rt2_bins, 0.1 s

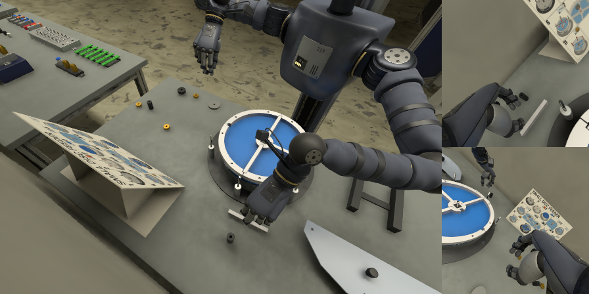R 433 -185 242, 0 0 -100, 88 48 0, 24, tips 15 28 124, 24 66 126, 7 67 126, -10 41 66, -21 39 60. L 620 259 112, 0 -1 -100, -100 -9 0, 24, tips 15 -27 125, 23 -66 126, 6 -66 125, -10 -40 66, -21 -40 59. Base. Camera 812 346 641, -38 -47 -80, -79 61 1

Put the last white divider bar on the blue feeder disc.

0 129 116 128 128 128 129 191 128 128 128 128 128 128 128 128 128 128 128 128 128 128 128 129 127 119 128 128 143 191 128 128 128 128 128 128 128 128 128 128 128 128 128 128 128 128 128 128
